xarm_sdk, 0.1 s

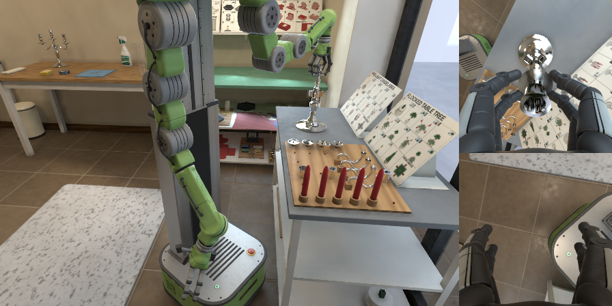R 170 -288 503, -20 -34 -92, -75 66 -8, 126, tips 18 -74 147, 18 74 147, -18 74 147, -18 -74 147. L 97 741 1031, 0 0 -100, 34 94 0, 41, tips 19 27 146, 18 -29 147, -18 -28 146, -18 28 146. Base. Camera 701 -674 1379, -57 66 -49, 76 65 -1
right.set_servo_cartesian([170.1, -288.5, 502.8, -175.1, -23.0, -133.1])
right.set_gripper_position(850)
right.move_thumb(18.4, -73.9, 146.7)
right.move_index(18.4, 73.8, 146.7)
right.move_middle(-18.4, 73.7, 146.7)
right.move_ring(-18.4, -73.7, 146.7)
left.set_servo_cartesian([96.8, 741.4, 1030.7, 179.9, 0.0, 160.1])
left.set_gripper_position(274)
left.move_thumb(19.4, 27.5, 146.3)
left.move_index(18.4, -29.1, 146.6)
left.move_middle(-18.4, -27.8, 146.3)
left.move_ring(-18.4, 28.4, 146.5)
base.move(0.0, 0.0, 0.0)

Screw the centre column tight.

right.set_servo_cartesian([170.2, -288.5, 502.7, -175.1, -22.9, -133.0])
right.move_thumb(18.4, -73.8, 146.7)
right.move_index(18.4, 73.6, 146.7)
right.move_middle(-18.4, 73.6, 146.7)
right.move_ring(-18.4, -73.6, 146.7)
left.set_servo_cartesian([96.8, 741.3, 1030.7, 179.8, 0.1, 163.8])
left.set_gripper_position(288)
left.move_thumb(19.4, 29.5, 146.2)
left.move_index(18.4, -29.3, 146.4)
left.move_middle(-18.4, -29.2, 146.2)
left.move_ring(-18.4, 29.9, 146.4)
base.move(-0.1, 0.1, 0.0)
